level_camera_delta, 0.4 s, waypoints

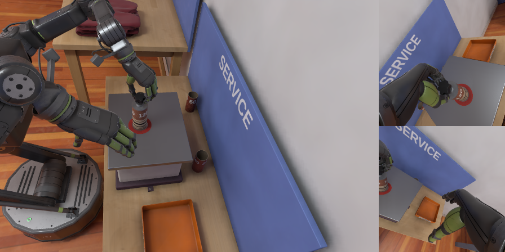R -122 468 300, 0 100 0, 99 0 11, 96, tips 15 -12 123, 21 106 124, 4 106 125, -13 107 122, -28 104 102. L -76 585 575, -1 100 0, -93 -1 38, 30, tips 14 -22 124, 21 -68 125, 4 -65 125, -13 -61 122, -28 -63 109. Base. Camera 957, 12 77 62, 99 -16 0

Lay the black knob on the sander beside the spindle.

R500500499 L499498500500407500485t503483496i499510498m500504499r500500500l500500500 B500500500
